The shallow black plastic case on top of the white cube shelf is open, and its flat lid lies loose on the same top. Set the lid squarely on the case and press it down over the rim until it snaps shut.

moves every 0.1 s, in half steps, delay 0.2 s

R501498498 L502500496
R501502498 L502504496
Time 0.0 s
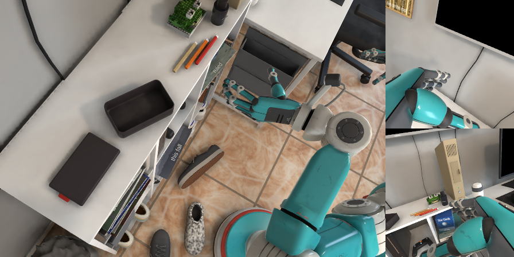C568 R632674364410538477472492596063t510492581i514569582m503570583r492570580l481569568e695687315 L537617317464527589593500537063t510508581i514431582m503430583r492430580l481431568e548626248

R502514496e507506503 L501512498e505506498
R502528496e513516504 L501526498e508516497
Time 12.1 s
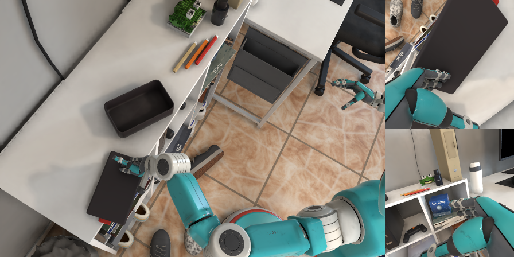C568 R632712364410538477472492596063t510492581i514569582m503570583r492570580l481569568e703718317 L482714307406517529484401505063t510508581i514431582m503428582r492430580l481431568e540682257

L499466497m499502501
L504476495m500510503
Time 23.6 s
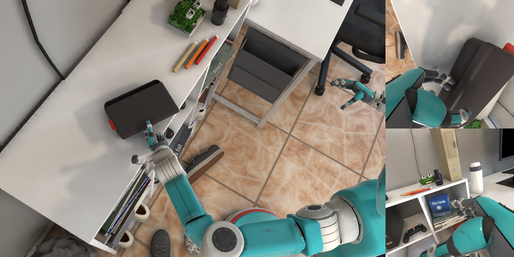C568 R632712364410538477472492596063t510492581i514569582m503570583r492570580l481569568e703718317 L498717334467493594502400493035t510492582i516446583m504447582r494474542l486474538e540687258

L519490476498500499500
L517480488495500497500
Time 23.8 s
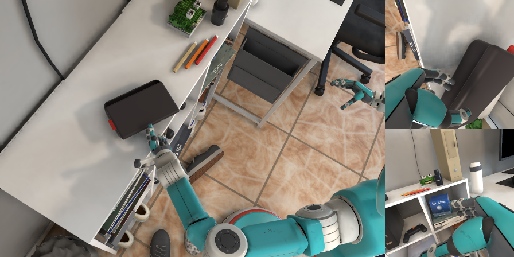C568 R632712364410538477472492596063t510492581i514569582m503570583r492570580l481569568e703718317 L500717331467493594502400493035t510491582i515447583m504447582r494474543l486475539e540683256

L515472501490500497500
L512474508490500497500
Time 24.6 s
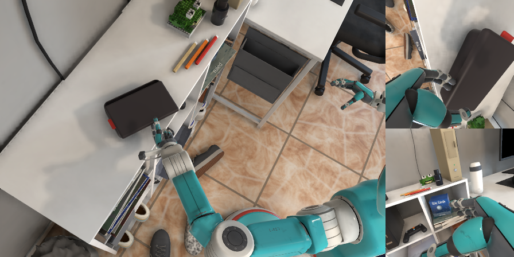C568 R632712364410538477472492596063t510492581i514569582m503570583r492570580l481569568e703718317 L503710333468500595500400500034t510491582i516447583m504447582r494474543l486475539e541677257

L496500505500498500500e496512513
Le499506506
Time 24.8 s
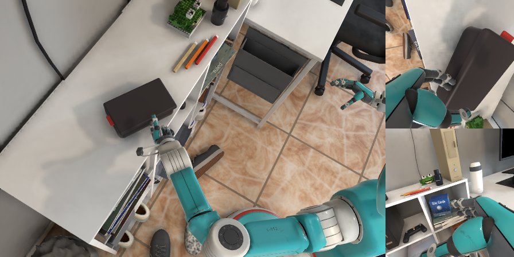C568 R632712364410538477472492596063t510492581i514569582m503570583r492570580l481569568e703718317 L501710336467500595499400500034t510491582i516447583m504447582r494474543l486475539e540680258

L502498496
hold
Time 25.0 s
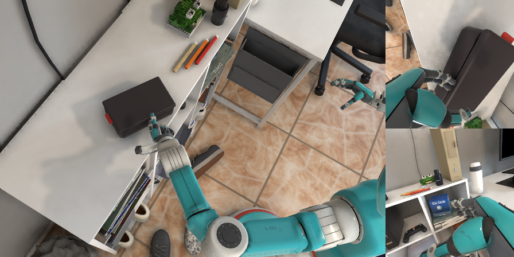C568 R632712364410538477472492596063t510492581i514569582m503570583r492570580l481569568e703718317 L500711336467500594499400500034t510491582i516447583m504447582r494474543l486475539e540681259

hold
hold
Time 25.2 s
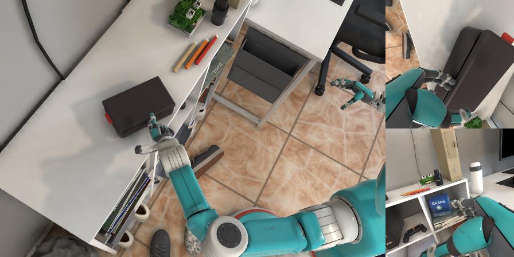C568 R632712364410538477472492596063t510492581i514569582m503570583r492570580l481569568e703719317 L500711337467500594499400500034t510491582i516447583m504447582r494474543l486475539e540682260

L505496494i500499500m500499500
L508490493
L508480488t500505500i500494500m500494500
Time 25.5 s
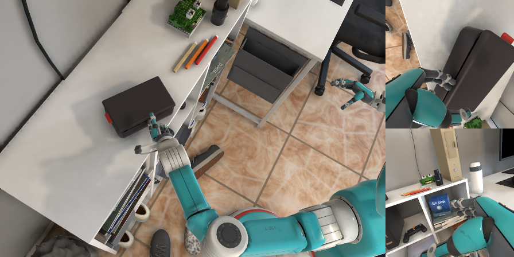C568 R632712364410538477472492596063t510492581i514569582m503570583r492570580l481569568e703719317 L500711336467500594499400500034t510491582i516447583m504447582r494474543l486475539e540682260

L506464487504500502500
L503452493505500503500t500506500i500495500m500495500
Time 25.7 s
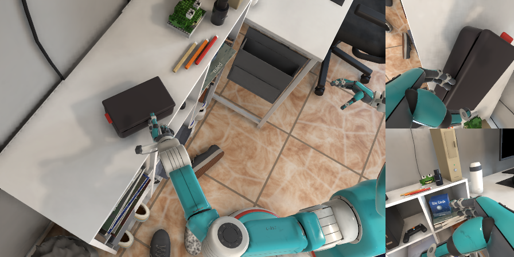C568 R632712364410538477472492596063t510492581i514569582m503570583r492570580l481569568e703719317 L501709336467500594499400500035t510492582i516447583m504446582r494474543l486475539e540681259

L500452504505500503500t500506500i500495500m500495500
L493462514507500503500t500505500i500495500m500495500
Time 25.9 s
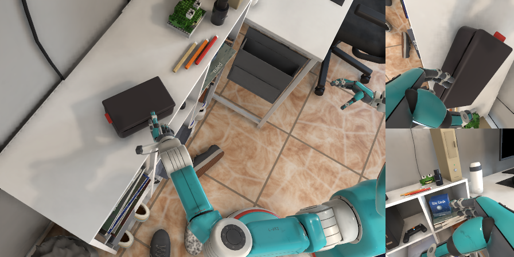C568 R632712364410538477472492596063t510492581i514569582m503570583r492570580l481569568e703719317 L501705335467498594500400498043t510495582i516442583m504442582r494474543l486475539e541678258

L486478520507500503500t500505500i500495500m500495500
L481492524505500503500
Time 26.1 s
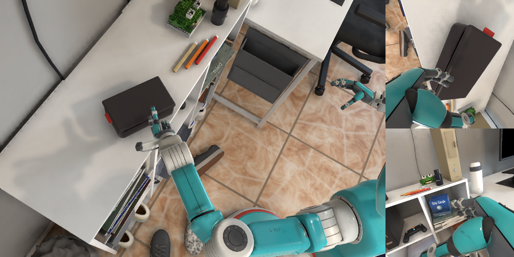C568 R632712364410538477472492596063t510492581i514569582m503570583r492570580l481569568e703719317 L500700337467496594501400496049t510499582i516439583m504439582r494474543l486475539e541677258

L479498530506500501500t500505500i500496500m500495500
L479498539508500502500i500497500
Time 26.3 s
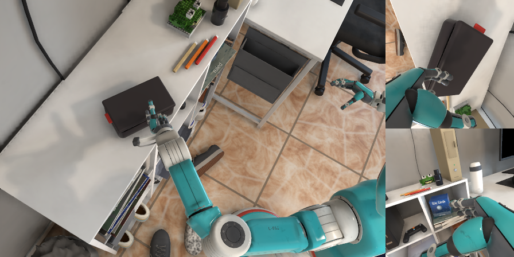C568 R632712364410538477472492596063t510492581i514569582m503570583r492570580l481569568e703719318 L498699339467494594502400494055t510502582i516436583m504436582r494474543l486475539e540679261

L477498542507500503500t500504499i500496499m500495500
L478502541507500503500
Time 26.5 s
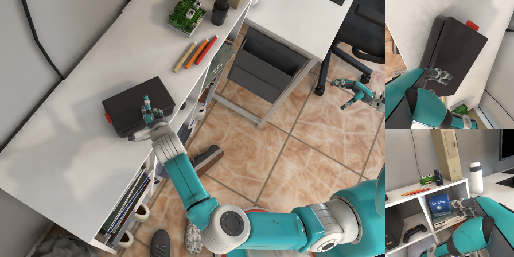C568 R632712364410538477472492596063t510492581i514569582m503570583r492570580l481569568e703719318 L496699342467492594502400492059t510503582i516435583m504435582r494474543l486475539e540678265

L483506534505500503500
L490514520i500499500
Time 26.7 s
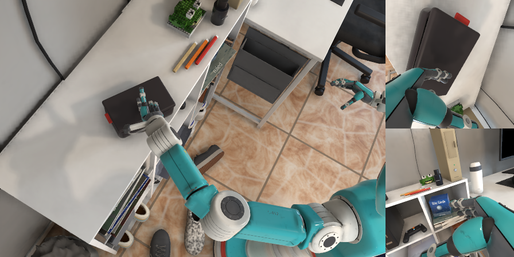C568 R632712364410538477472492596063t510492581i514569582m503570583r492570580l481569568e703719317 L492699348467488594504401489063t510506582i516432582m504431583r494474543l486475539e540678272

L499518506
L503518499
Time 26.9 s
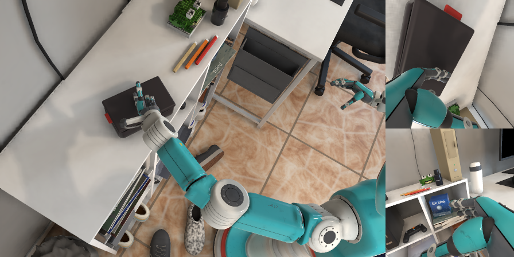C568 R632712364410538477472492596063t510492581i514569582m503570583r492570580l481569568e703719317 L490700351467487593505401487063t510507581i516431582m504430583r494474543l486475539e540680278

L504516497
L503518499500500500500m500496499
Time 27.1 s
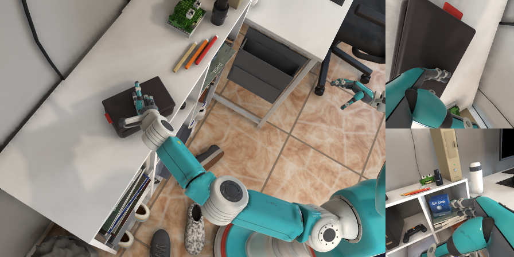C568 R632712364410538477472492596063t510492581i514569582m503570583r492570580l481569568e703719317 L490702352467486593505401487063t510507581i516430582m504432583r494474543l486475539e540681280

L502518501m500492498
Lm499488497
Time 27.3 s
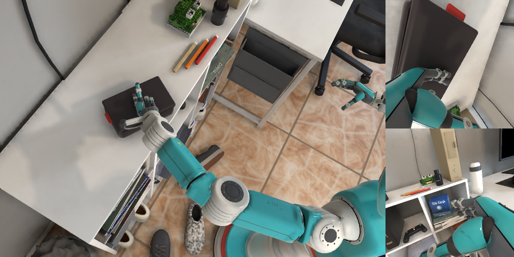C568 R632712364410538477472491596063t510492581i514569582m503570583r492570580l481569568e703719317 L490702351467486593505401487063t510507581i516430582m505438584r494474543l486475539e540682280

Lm499483496
Lm498480495
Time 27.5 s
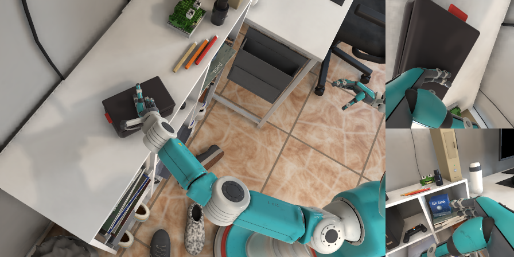C568 R633712364410538477472491596063t510492581i514569582m503570583r492570580l481569568e702719318 L490703351467487593505401487061t510507581i516430582m505442585r494474543l486475539e540682281

Lm498478494
Lm497477492
Lm497476491
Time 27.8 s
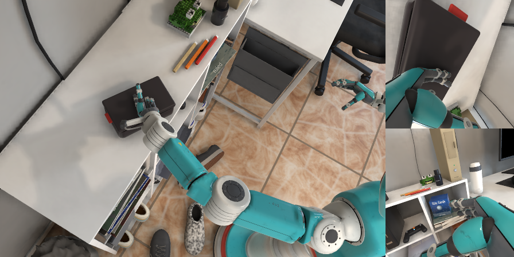C568 R633712364410538477472492596063t510492581i514569582m503570583r492570580l481569568e702719318 L490703351467487593505401488061t510507581i516430582m505441585r494474543l486475539e541682281

L499508502m496475490
L499492502m496474489
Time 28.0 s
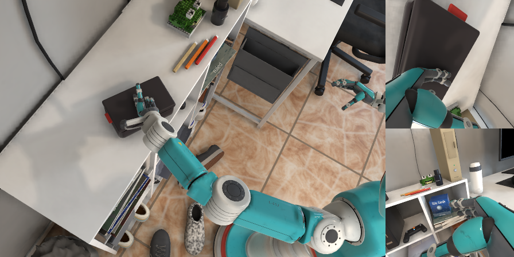C568 R633712364410538477472491596063t510492581i514569582m503570583r492570580l481569568e702719318 L490703351467487593505401488063t510507581i516430582m505439585r494474543l486475539e541682281

L501476498
L504460487m496483491
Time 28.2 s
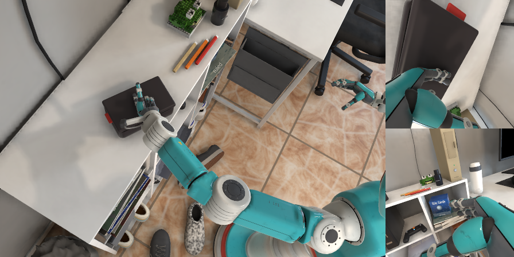C568 R632712364410538477472492596063t510492581i514569582m503570583r492570580l481569568e702719318 L490702352467487594505401488063t510507581i516430582m505434584r494474543l486475539e541682281

L510452465m497491495
L521456439m501506503
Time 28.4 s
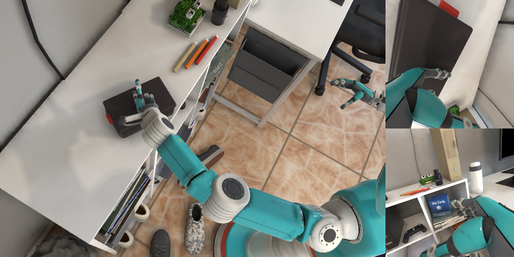C568 R632712365410538477472492596063t510492581i514569582m503570583r492570580l481569568e702719318 L490699352467487594504401488063t510507581i516430582m503419578r494474543l486475539e541681281

L529468421m503514507e491512404
L535476415501502498500m503514507e492568407
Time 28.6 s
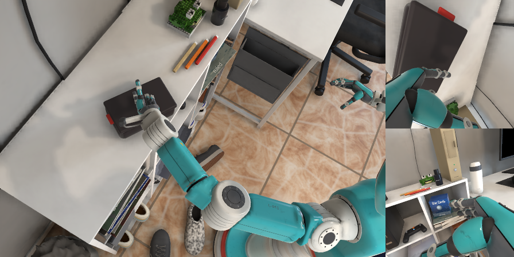C568 R632712364410538477472492596063t510492581i514569582m503570583r492570580l481569568e703719318 L491694348467487594505401488063t510507581i516430582m501414575r494474543l486475539e540678276

L537474415e500616436
L533474414502500501500m500504502e510618465
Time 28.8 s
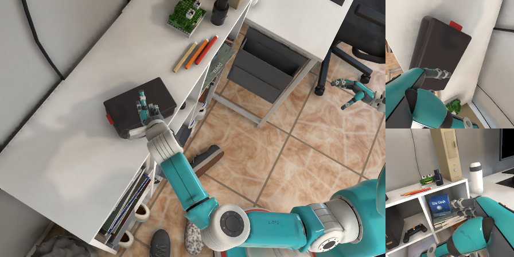C568 R632711364410538477472492596063t510492581i514569582m503570583r492570580l481569568e703718317 L494692339467487594504401487063t510507581i516430582m503424580r494474543l486475539e540678266

L528474405m500502501
L521482430499498502500
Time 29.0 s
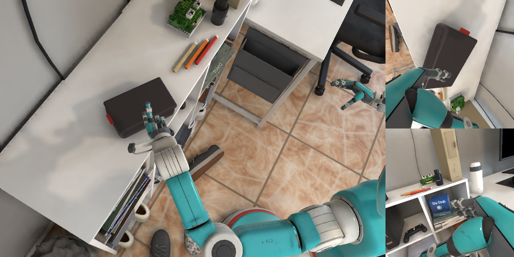C568 R632712364410538477472492596063t510492581i514569582m503570583r492570580l481569568e703718317 L498689331468486594503401487063t510507581i516430582m504429582r494474543l486475539e540691258

L509490467
hold
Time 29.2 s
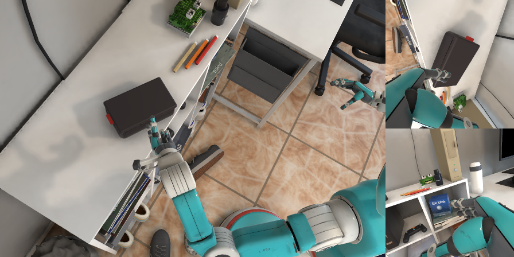C568 R632712364410538477472492596063t510492581i514569582m503570583r492570580l481569568e703718317 L501687322468486594504401486063t510507581i516430582m504430583r494474543l486475539e542701256

hold
hold
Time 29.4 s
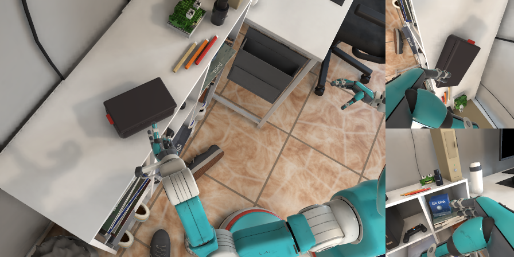C568 R632712364410538477472492596063t510492581i514569582m503570583r492570580l481569568e703718317 L501686320467486594505401487063t510507581i516430582m504430583r494474543l486475539e542703255

hold
hold
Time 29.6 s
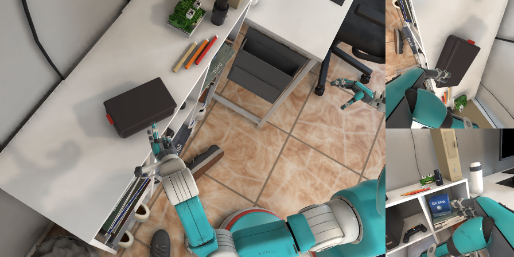C568 R632712364410538477472492596063t510492581i514569582m503570583r492570580l481569568e703718317 L501686320467486594505401487063t510507581i516430582m504430583r494474543l486475539e542703255

hold
hold
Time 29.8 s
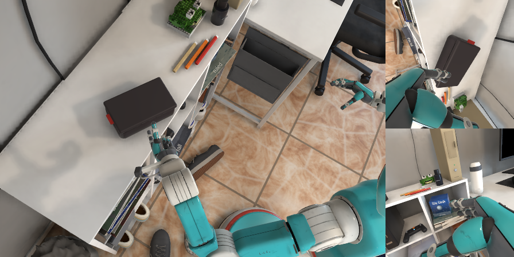C568 R632712364410538477472492596063t510492581i514569582m503570583r492570580l481569568e703718317 L501686320467486594505401487063t510507581i516430582m504430583r494474543l486475539e542703255

hold
hold
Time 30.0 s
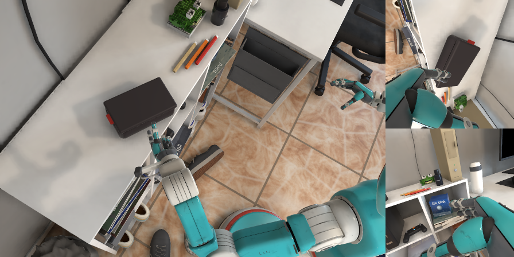C568 R632712364410538477472492596063t510492581i514569582m503570583r492570580l481569568e703718317 L501686320467486594505401487063t510507581i516430582m504430583r494474543l486475539e542703255

hold
hold
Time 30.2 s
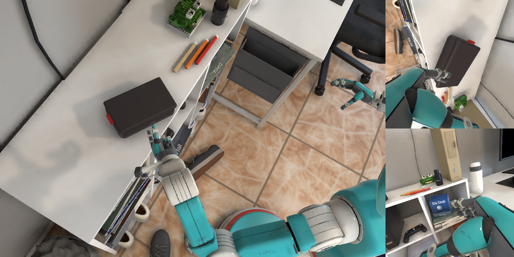C568 R632712364410538477472492596063t510492581i514569582m503570583r492570580l481569568e703718317 L501686320467486594505401487063t510507581i516430582m504430583r494474543l486475539e542703255

done
